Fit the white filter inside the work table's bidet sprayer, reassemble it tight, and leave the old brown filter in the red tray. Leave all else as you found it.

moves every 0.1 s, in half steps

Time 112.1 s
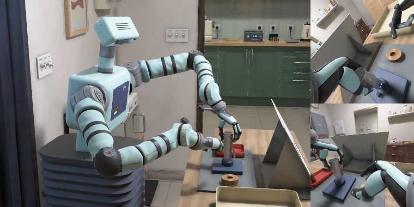C514 R555648652517564575598495482025t513513604i512565605m505537562e464632581 L574648685499600499410499544038t513486604i518435606m503436605e545580766

L498496501502404499500
L498496501502406499500
L498496501503408498500
L498498501504416500500m501500500
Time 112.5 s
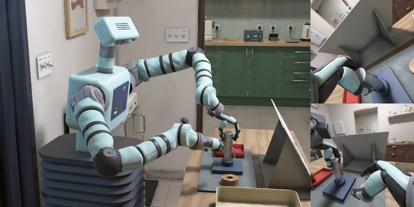C514 R555648651517564575598495482025t513513604i512565605m505537562e464632581 L575648685500600499403499474038t513486604i518435606m503436605e543574748

L497496502503428501500
L497496502503444501500
L498496504502462499500
L498496504500480500500
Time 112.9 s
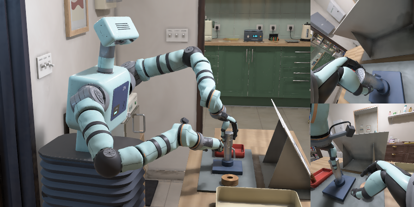C514 R555648651517564575598495482025t513513604i512565605m505537562e464632581 L575647685500600500423500436038t513486604i518435606m504436605e540572736

hold
hold
Lt500497500i500505500m500503500
L498498501500502500500t500495500i500507500m500505500
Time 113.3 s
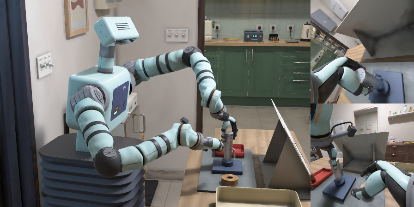C514 R555648651517564575598495482025t513513604i512565605m505537562e464632581 L574647685500600500425500434035t513485604i518437606m504437605e540572735

Lm500505500
L499498503500504500500t500501500i500507500m500506500
L499498503500514500500t500499500i500503499m500501500
L499498503500530500500t501492499i499507498m500502499
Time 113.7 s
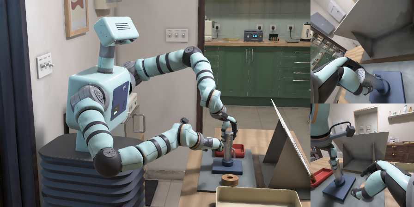C514 R555648651517564575598495482025t513513604i512565605m505537562e464632581 L575648685500600500420500441032t513485605i518441606m504441606e540572736

L498498501500550500500t501484497i499510497m500503498
L498496501500566500500t501480495i499513496m500505498
L497498502500578500500
L497498502498588501500t501481495
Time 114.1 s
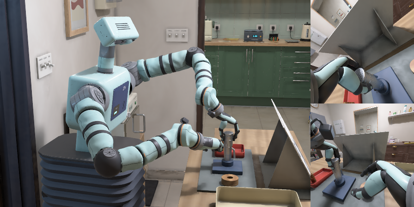C514 R555648651517564575598495482025t513513604i512565605m505537562e464632581 L574648684500600501401500489029t513483604i517441605m504441605e544574749

L498496504498592501500i500514497e513528589
L498496504498592501500
L498498504498592501500
L498498504498592501500
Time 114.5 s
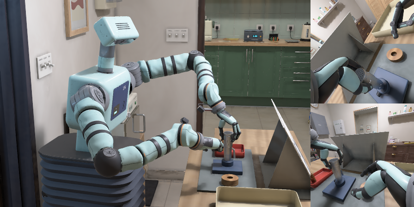C514 R555648651517564575598495482025t513513604i512565605m505537562e464632581 L574648684500600501417499556029t513482604i518441606m504441605e545581767

L498498504498592501500
L498498504498592501500
L499498506498590501500
L500498504498590501500
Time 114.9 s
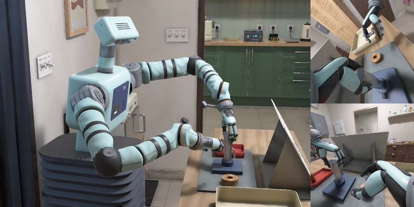C514 R555648651517564575598495482025t513513604i512565605m505537562e464632581 L574648685501600501472499596028t513482604i518440606m504441605e545588775

L500498504499592503500t500483496i499515495m500506498
L499498506499592503500
L498498504498582501500
L499498503498570501500
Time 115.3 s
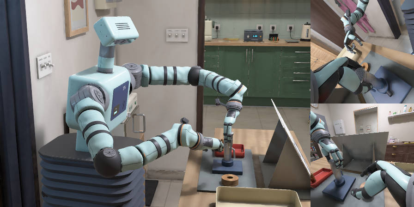C514 R555648651517564575598495482025t513513604i512565605m505537562e464632581 L574648685501600500535500594028t514482604i518440606m503441605e547599769

L500496504499554503500
L499496506501538502500
L498496504500520500500t498484496
hold
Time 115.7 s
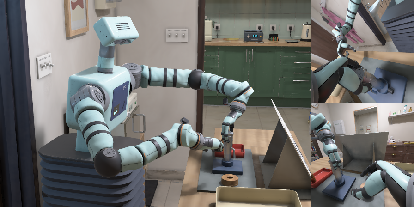C514 R555648651517564575598495482025t513513604i512565605m505537562e464632581 L574648685500600499557500582028t513481604i518440605m503441605e547602762

hold
L499496503501500502500
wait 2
L499498503500500500500
hold
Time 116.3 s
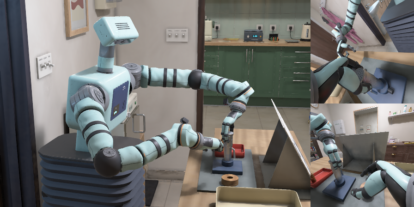C514 R555648651517564575598495482025t513513604i512565605m505537562e464632581 L574648685500600500557500582028t512481604i518440605m503441605e547602762

hold
hold
L499496503500498500500t500486497i500513497m500505499
L499496503501494502500t500494499i500506499m500502499
L499496503501488502500t500501500i500499500m500499500
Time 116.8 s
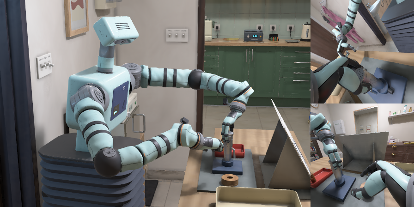C514 R555648651517564575598495482025t513513604i512565605m505537562e464632581 L574648685500600500555500584029t512482604i518440606m503440605e547602762

L499496503500480500500t500501500m500499500
L499496503500460500500t500502500i499498500m500498500
L499498503501438502500t500502500i499498500m500498500
L498498504501416502500t500503500i500497500m500497500
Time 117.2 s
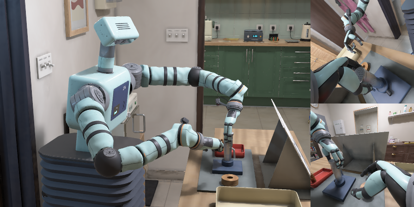C514 R555648651517564575598495482025t513513604i512565605m505537562e464632581 L575648685500600501521499598035t512484604i518436606m503437605e547600769

L497496502500402500500
L496496500497398499500e492426524
L496496498497400499500
L496496498498402501500
